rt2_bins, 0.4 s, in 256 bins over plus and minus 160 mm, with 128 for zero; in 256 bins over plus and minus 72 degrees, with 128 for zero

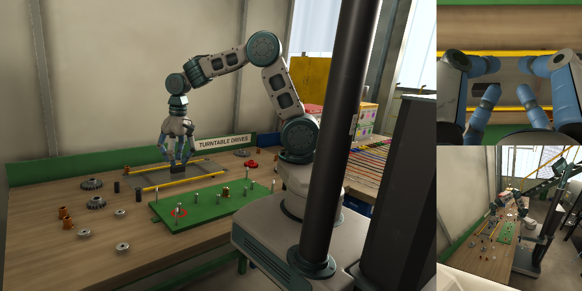R 514 161 109, 2 1 -100, 70 71 3, 37, tips 0 -28 158, 28 0 157, 0 28 157, -29 0 157. Base. Camera -291 566 443, 77 -56 -30, -57 -82 6

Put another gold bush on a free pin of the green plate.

0 193 168 128 128 127 128 196 128 128 128 128 128 128 128 128 128 128 128 128 128 128 128
